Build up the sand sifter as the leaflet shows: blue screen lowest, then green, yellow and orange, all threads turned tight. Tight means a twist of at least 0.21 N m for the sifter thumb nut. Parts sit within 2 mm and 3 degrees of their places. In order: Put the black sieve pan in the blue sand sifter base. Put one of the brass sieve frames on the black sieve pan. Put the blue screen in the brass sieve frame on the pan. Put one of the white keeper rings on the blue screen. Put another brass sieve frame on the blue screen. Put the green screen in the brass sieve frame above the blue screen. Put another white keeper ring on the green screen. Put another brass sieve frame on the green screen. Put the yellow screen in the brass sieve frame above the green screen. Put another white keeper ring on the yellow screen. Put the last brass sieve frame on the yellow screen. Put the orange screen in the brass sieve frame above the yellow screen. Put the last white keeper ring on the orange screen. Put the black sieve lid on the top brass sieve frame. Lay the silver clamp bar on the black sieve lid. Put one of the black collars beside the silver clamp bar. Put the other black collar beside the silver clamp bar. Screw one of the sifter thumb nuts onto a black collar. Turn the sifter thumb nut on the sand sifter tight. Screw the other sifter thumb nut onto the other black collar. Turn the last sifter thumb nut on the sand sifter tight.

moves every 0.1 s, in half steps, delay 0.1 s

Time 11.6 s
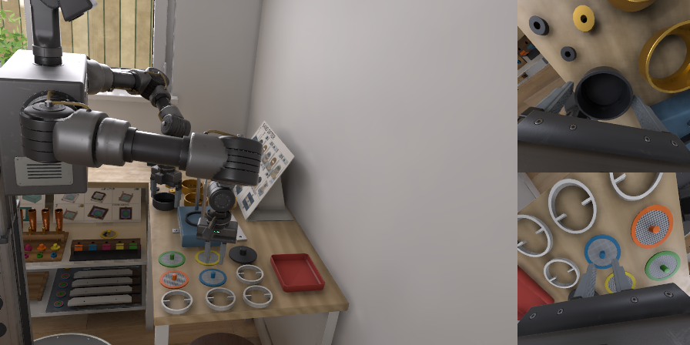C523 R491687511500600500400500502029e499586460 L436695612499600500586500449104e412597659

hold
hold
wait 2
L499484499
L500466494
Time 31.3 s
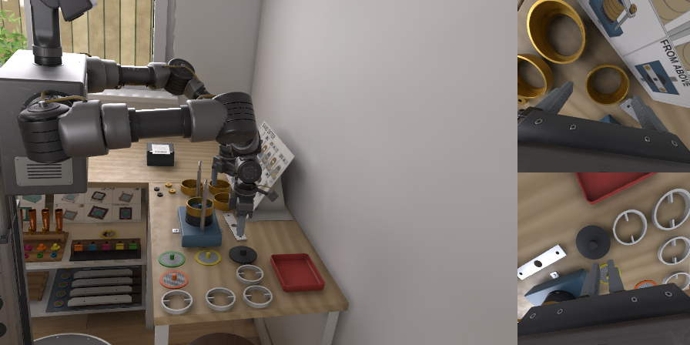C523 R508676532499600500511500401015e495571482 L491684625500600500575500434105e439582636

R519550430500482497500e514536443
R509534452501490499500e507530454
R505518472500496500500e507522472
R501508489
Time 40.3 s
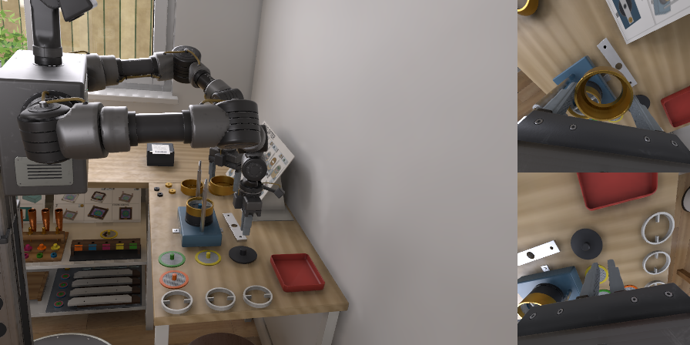C523 R512671526500600500524500403016e497571475 L489659582500600500585500447090e447567620

R528548393 L419524462e498506504
R523548397 L431542486
R519544406 L460542500
R514538419e500530431 L484532503
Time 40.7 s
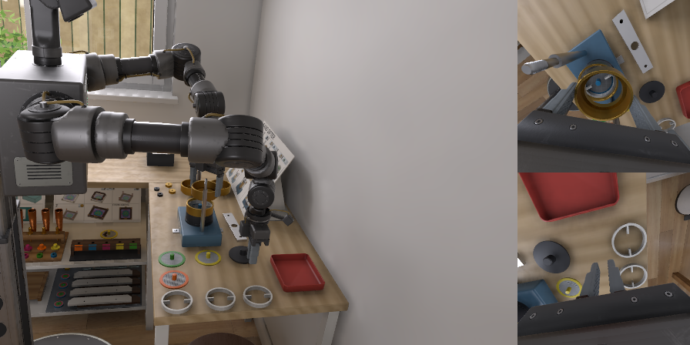C523 R518681505500600500524500403016e499576458 L474662573500600500586500449090e447566620

R507528441e498530446 L499516501
R504516462 L500506500
R501506483
hold
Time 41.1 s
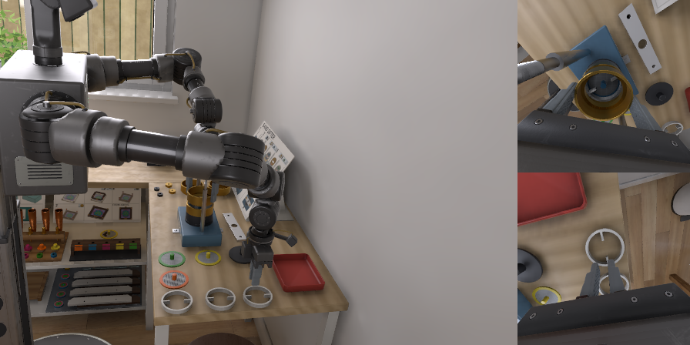C523 R520687492500600500524500403016e498581447 L473666573500600500586500449090e448569621

hold
hold
hold
hold
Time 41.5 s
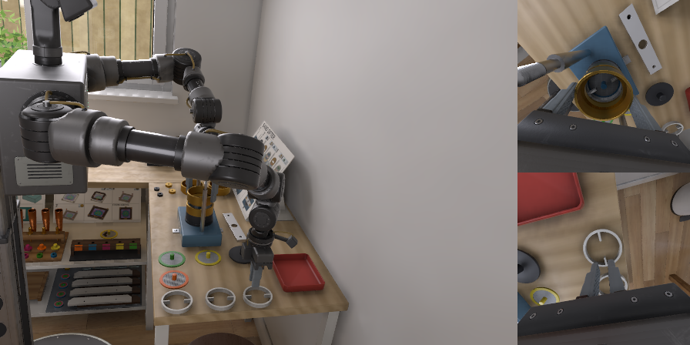C523 R520687491500600500524500403016e498581447 L472667573500600500586500449090e447570621

L500502500
L500508500
L500512500
L499512499
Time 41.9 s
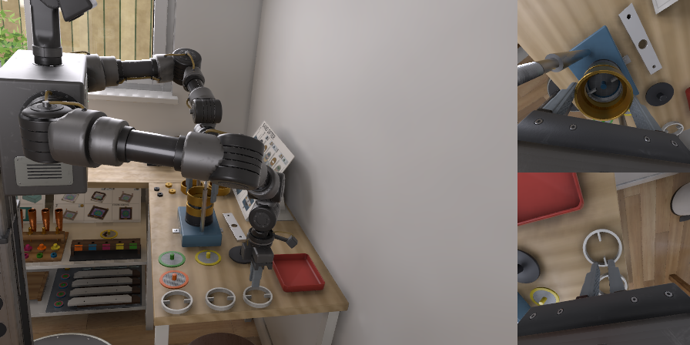C523 R520687491500600500524500403016e498581447 L473667573500600500586500449090e448570621

L499510499
L499508499
L500506500
L500504500
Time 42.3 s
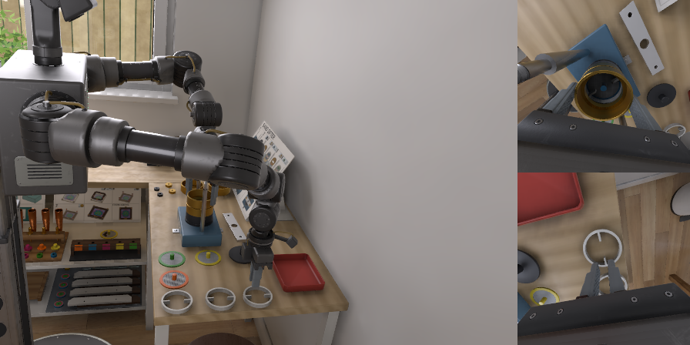C523 R520687491500600500524500403016e498581447 L473670573500600500586500449090e448572621

hold
hold
hold
L500500500500500500512
hold
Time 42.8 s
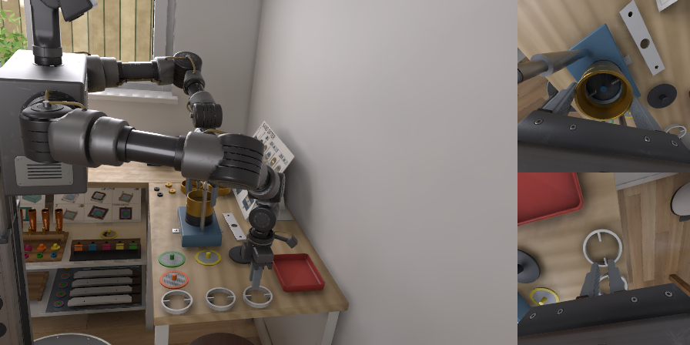C523 R520687491500600500524500403016e498581447 L473670573500600500586500449090e448572621

hold
hold
L499492501
L499478501
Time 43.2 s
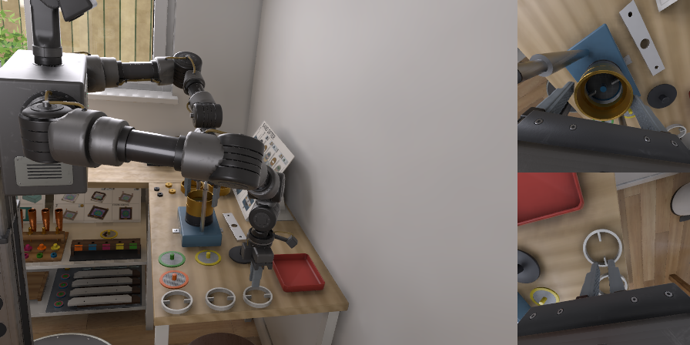C523 R520687491500600500524500403016e498581447 L473670573500600500586500449102e448572621

L500458494
L505440482
L508434461
L504444429
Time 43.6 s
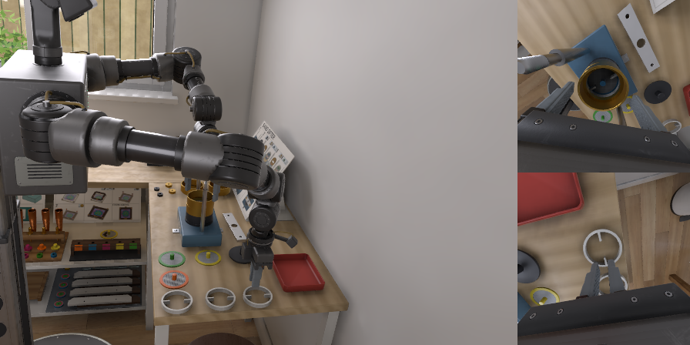C523 R520687491500600500524500403016e498581447 L473663572500600500586500449102e448567620

L496464405
L484486394e528490414
L474506395e525500414
L464524401e524518415
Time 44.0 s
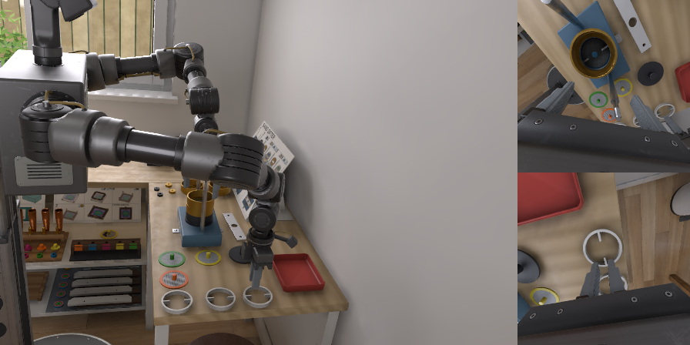C523 R520687491500600500524500403016e498581447 L473655555500600500586500449102e452562607

L457540409500502500460
L454554418500502500460
L456570429500500500460
L461584444499500499460
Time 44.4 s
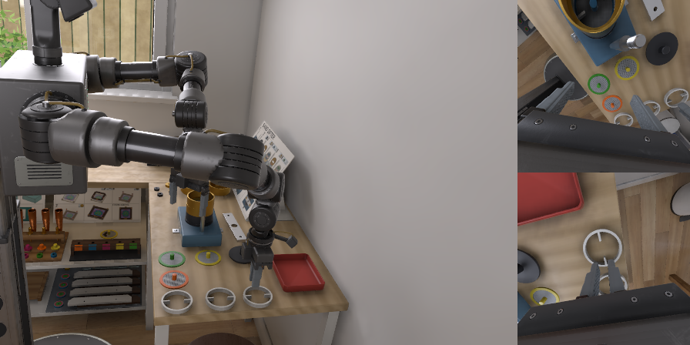C523 R520687491500600500524500403016e498581447 L465662536500600500586500448096e456568591

L471590461499500499460
L483588481500500500462
L492572494
L497550500
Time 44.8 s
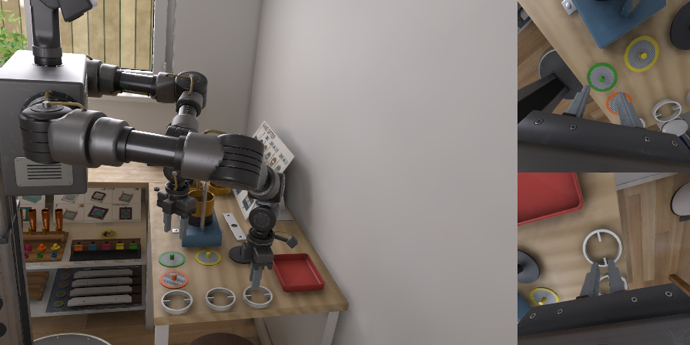C523 R520687491500600500524500403016e498581447 L459679528500600500586500449041e458582581

L500528500
L500512500
hold
hold
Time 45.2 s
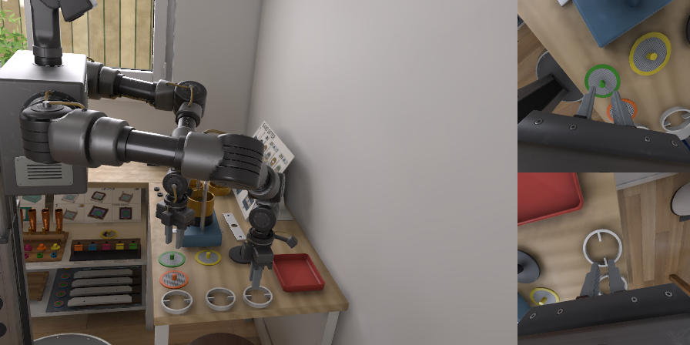C523 R520687491500600500524500403016e498581447 L459687527500600501586500449029e457588580

L499516501
L496534501
L494548502
L497546503
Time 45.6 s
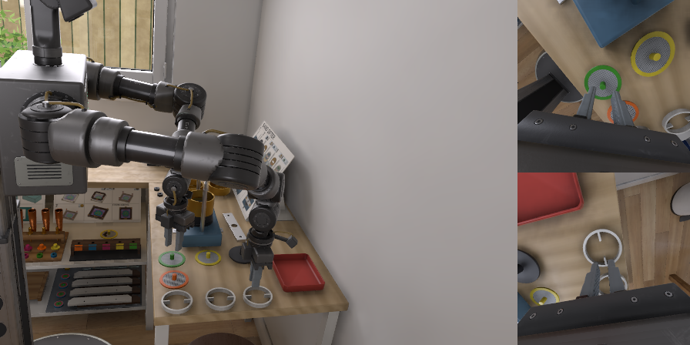C523 R520687491500600500524500403016e498581447 L458690528500600500586500449029e457591580

L497536503e494538505
L500524500499500499471e494534508
L500512500e495522507
L500506500
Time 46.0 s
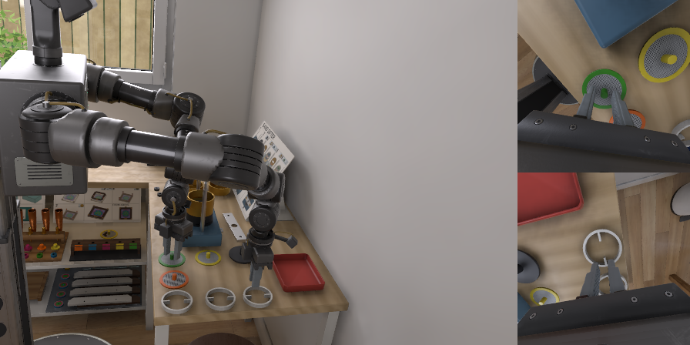C523 R520687491500600500524500403016e498581447 L458697528500600500586500448029e456598581

hold
hold
hold
hold
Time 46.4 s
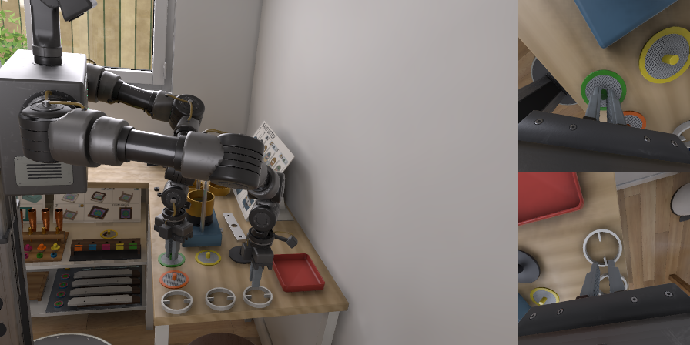C523 R520687491500600500524500403016e498581447 L458698528500600500586500449012e456599581

R496506498 L500482503
R493516495 L498460507
R493530495 L496428520
R496542498 L492406534
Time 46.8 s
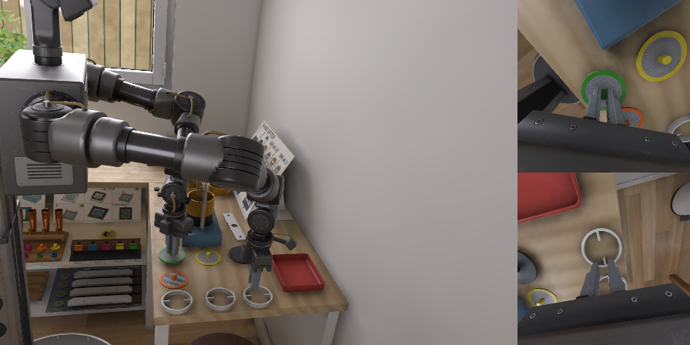C523 R519689491500600500524500403016e498582447 L457693529501600500586499449012e456597582

R499544501 L492394552e503412561
R499540501 L493398565e498390561
R500528500 L495402576e488390572
R500518500501500499484 L499410581e479408582
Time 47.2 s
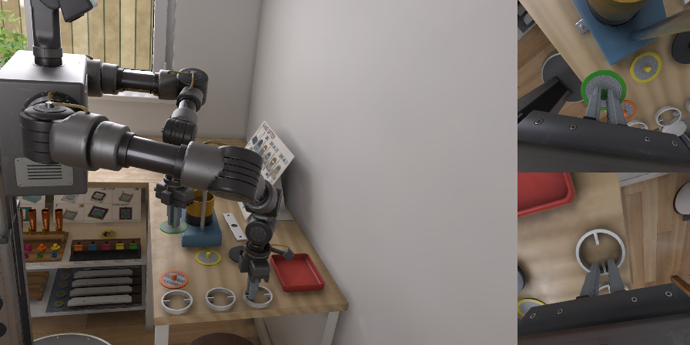C523 R519697491499600500524500403016e498588448 L456673539501600500586499448012e457580592

R500510500 L509418588e470428590
L521428596e463436594
L539448602
L552474598
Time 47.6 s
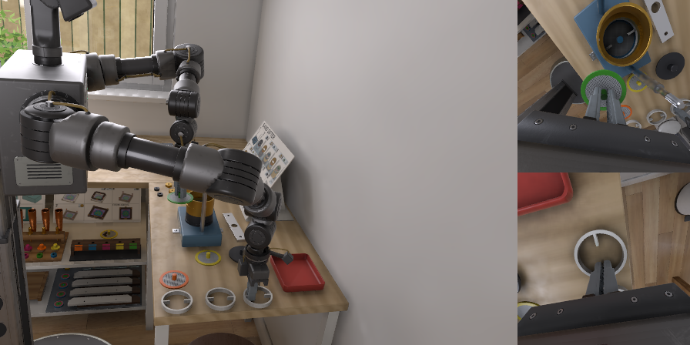C523 R519699491500600500524500403003e498590448 L459657557501600500586499448012e451564610

R500502500 L564504582
L566528559
L546536534
L525532513
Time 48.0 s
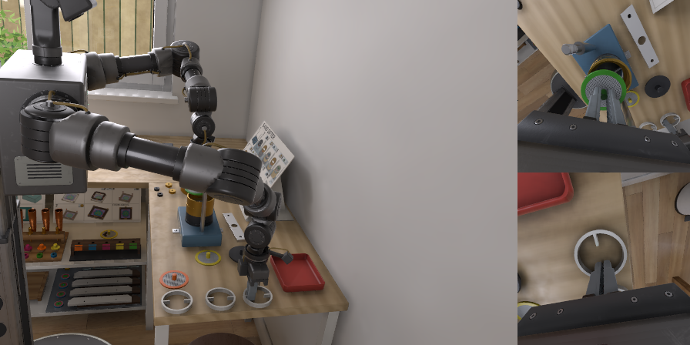C523 R519699491500600500524500403003e498590448 L471659572500600500586500449012e446563622

L507520502
L501508499
hold
hold
L501502499
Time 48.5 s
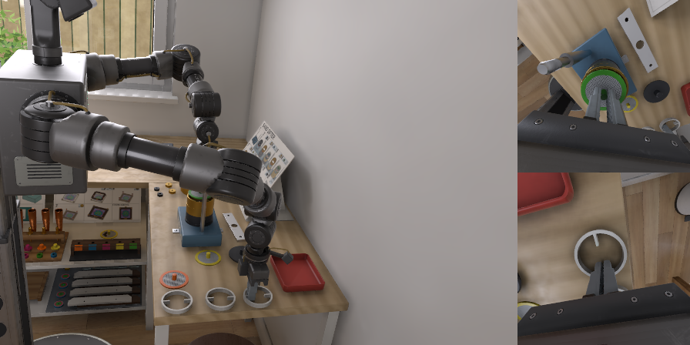C523 R519699491500600500524500403003e498590448 L472662573500600500586500448012e447567622

L503504497
L503508497
L501510499
L500512500
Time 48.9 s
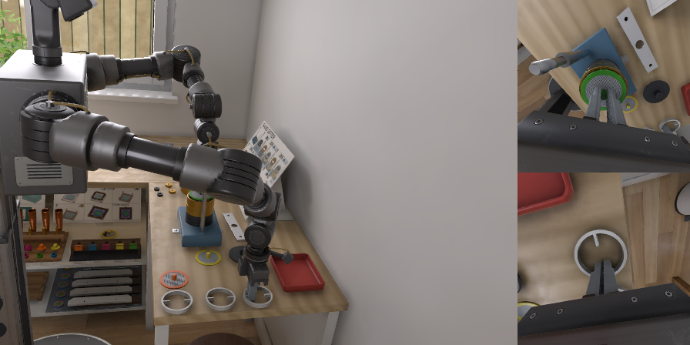C523 R519699491500600500524500403003e498590448 L473663573500600500586500449012e447567621

L500512500
L500512500
L500512500
L500512500
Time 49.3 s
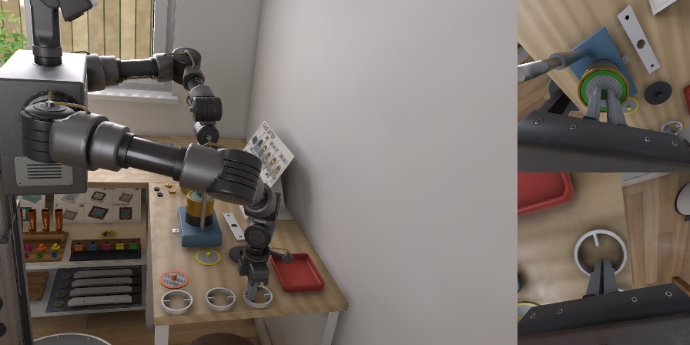C523 R519699491500600500524500403003e498590448 L473665573500600500586500448012e447569621

L500512500
L500512500
L500512500
L500512500
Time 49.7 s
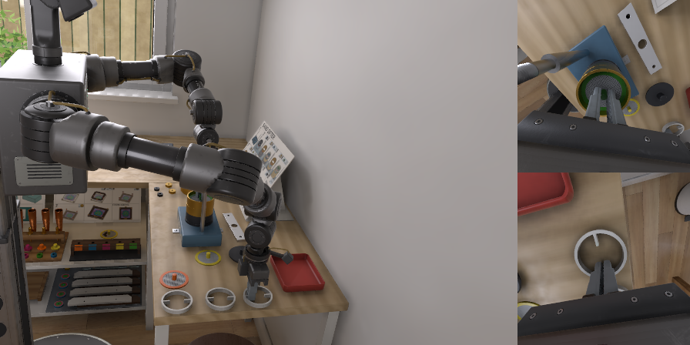C523 R519699491500600500524500403003e498590448 L473668573500600500586500448012e448571621

L500510500
L500508500
hold
hold
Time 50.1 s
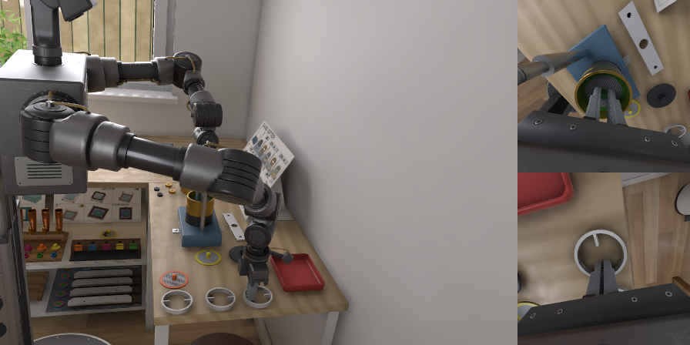C523 R519699491500600500524500403003e498590448 L473670573500600500586500449012e448573621

R499484501 L500500500500500500512
R498466507
R495440531
R488426556
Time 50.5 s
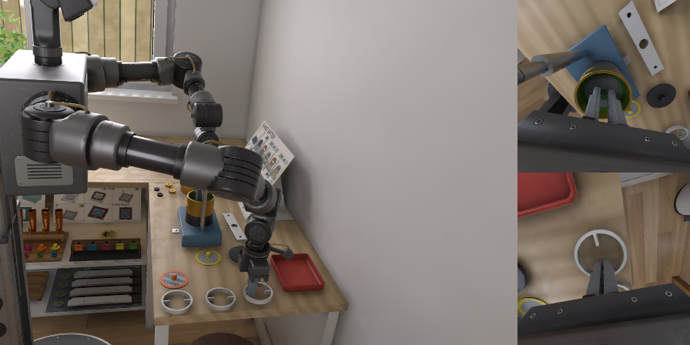C523 R519695492500600500524500403003e498588448 L473670573500600500586500448021e448573621

R482422577 L499500501
R479428588 L499498501
R476434593 L499482501e499480496
R473438593e495460573 L501462501
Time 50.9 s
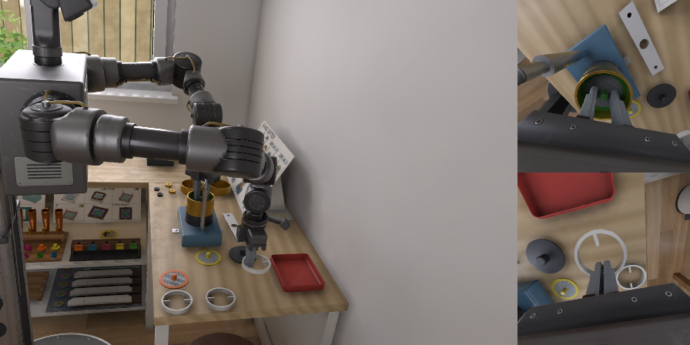C523 R515680507500600501524500403003e499579456 L473670573500600500586500449024e448573621

R471440595 L515440511
R469440594 L531430526
R467444596 L543444558
R466448597 L547470587
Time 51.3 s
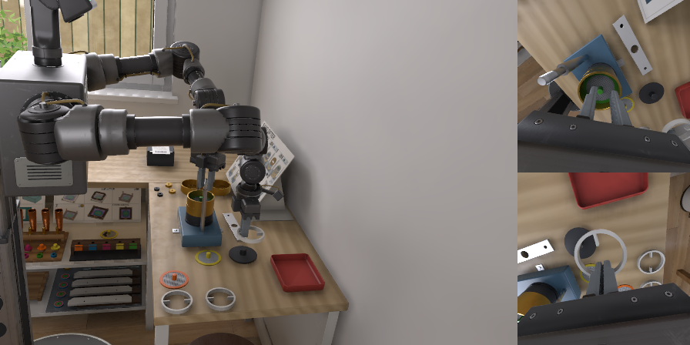C523 R509668526500600500524500403003e497572471 L477658577500600500586500448024e446564622

R463450597 L534498608
R458450598 L515518617
R453450595 L494532617e459514565
R447452594 L480540614e456520565
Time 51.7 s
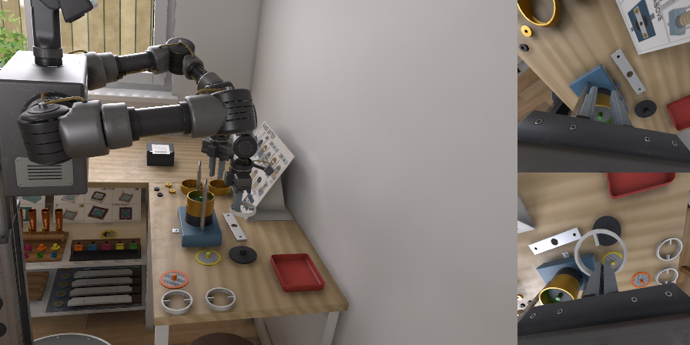C523 R502658545500600500524500403003e493567487 L482658598500600500586500448024e440563632

R442456591 L468544609e454522562
R436462588e450472582 L459548605500500500540
R428468582e447470576 L453550600500500500540
R418480573e452484566 L447552597501500499540
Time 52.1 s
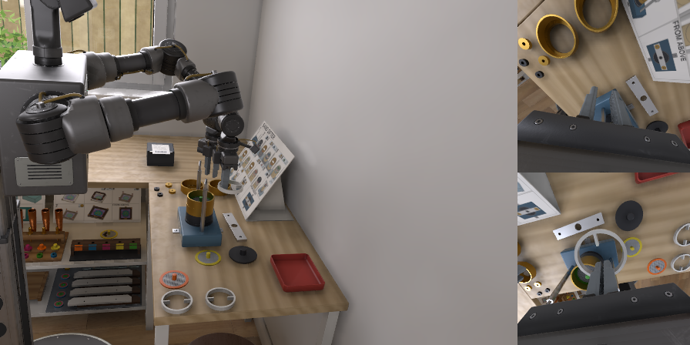C523 R490649563500600500524500403003e484562503 L476667620500600499586500448024e431567645

R407504552 L443554593501500499540
R409528527 L442552588500500500540
R429554504 L443550580500500500540e436542548
R457566493 L448542568501500499540e439538543
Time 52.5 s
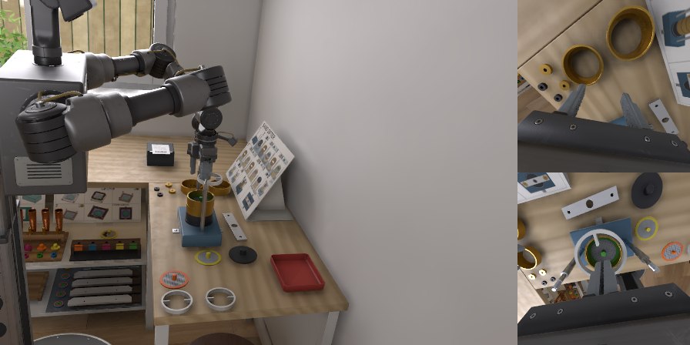C523 R472651573500600500524500403003e477561514 L464678638500600499586500448070e419573656

R476560491 L459534550500500500528
R490540495 L474520531
R497520497 L488510513
hold
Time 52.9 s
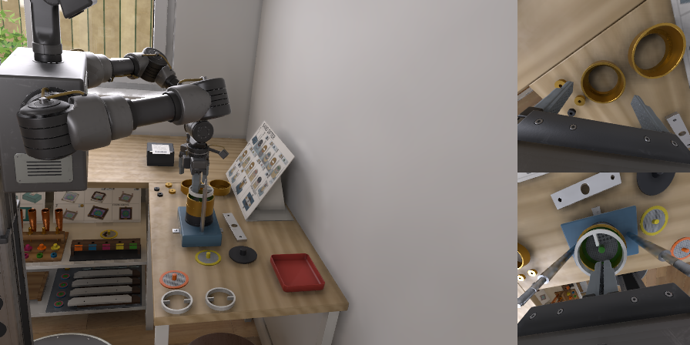C523 R467662572500600500524500403003e477569516 L457684647500600499586500448105e409579662

R501500499
hold
R500500500 L500500500
R500502500
R500506500500502500500
